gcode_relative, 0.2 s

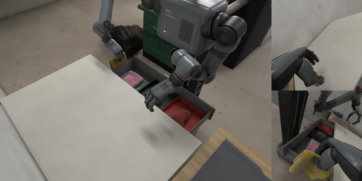R 258 -324 155, -16 -5 -99, -2 100 -5, 5, tips 18 41 121, 25 63 125, 6 62 124, -13 57 121. L 430 149 263, 9 -4 -99, -94 33 -10, 51, tips 17 -13 124, 27 -80 125, 6 -80 125, -16 -80 121. Base. Camera 872 490 953, -46 -49 -74, -73 69 0

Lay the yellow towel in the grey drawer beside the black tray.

T1 G91 G1 X0.4 Y17.5 Z-5.7 A-0.5 B0.0 C-0.1 S0.0
T1 M100 (index) 0.0 -1.0 0.2
T2 G91 G1 X0.0 Y0.0 Z0.0 A0.0 B0.0 C0.0 S50.8
